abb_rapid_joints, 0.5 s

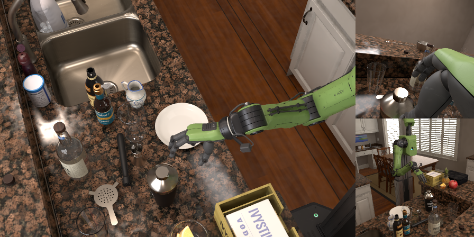R joints 9 20 119 -69 46, 571 -268 1193, 48 12 -87, 77 -52 35, 73, tips 15 3 124, 23 91 125, 6 91 125, -10 41 66. Torso joints 945. Camera 788 259 2318, -18 -50 -85, -93 36 -1
MoveAbsJ [8.8,20.2,118.9,-69.1,45.8], vmax, fine, tool0;
g_MoveTo 73.0;
Set_thumb [14.7,2.5,124.2];
Set_index [23.4,90.6,125.3];
Set_middle [6.1,90.6,125.1];
Set_ring [-9.9,40.6,65.8];
Set_torso [945.0];

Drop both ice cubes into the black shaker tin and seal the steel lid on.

MoveAbsJ [6.3,21.0,121.5,-67.9,46.8], vmax, fine, tool0;
Set_thumb [14.8,1.9,124.2];
Set_middle [6.0,91.2,124.9];
Set_ring [-10.0,40.8,65.6];
